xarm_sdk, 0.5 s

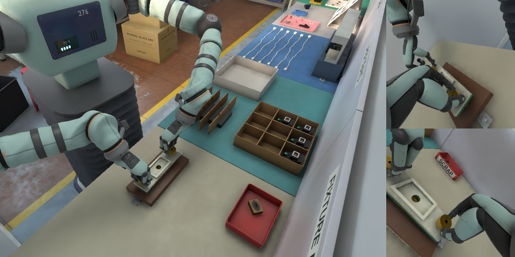R 477 -116 67, 0 0 -100, 98 17 0, 10, tips 9 25 104, 12 56 105, 5 38 52. L 453 26 66, 0 0 -100, 7 100 0, 6, tips 21 -27 104, 14 -54 105, 6 -37 56. Base. Camera 817 -309 657, -45 55 -71, 75 66 3
right.set_servo_cartesian([476.6, -116.3, 66.8, 179.8, -0.2, 100.0])
right.set_gripper_position(106)
right.move_thumb(9.3, 24.6, 103.8)
right.move_index(12.4, 56.3, 105.1)
right.move_middle(5.4, 38.1, 52.3)
left.set_servo_cartesian([452.7, 25.6, 66.2, 180.0, 0.0, 176.1])
left.set_gripper_position(65)
left.move_thumb(20.8, -26.7, 103.8)
left.move_index(14.0, -54.5, 104.8)
left.move_middle(5.7, -36.5, 55.9)
base.move(0.0, 0.0, 0.0)

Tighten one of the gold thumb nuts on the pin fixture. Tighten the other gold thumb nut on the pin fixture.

right.set_servo_cartesian([476.6, -112.7, 66.6, 179.9, -0.2, 99.5])
right.set_gripper_position(0)
right.move_thumb(21.2, 40.5, 98.8)
right.move_index(14.0, 43.6, 101.7)
right.move_middle(5.4, 38.2, 52.2)
left.set_servo_cartesian([457.7, 26.3, 66.9, 179.9, -0.1, 176.5])
left.set_gripper_position(276)
left.move_thumb(12.4, -12.0, 104.7)
left.move_index(12.7, -66.2, 105.6)
left.move_middle(4.7, -37.0, 62.4)
base.move(0.0, 0.1, 0.0)
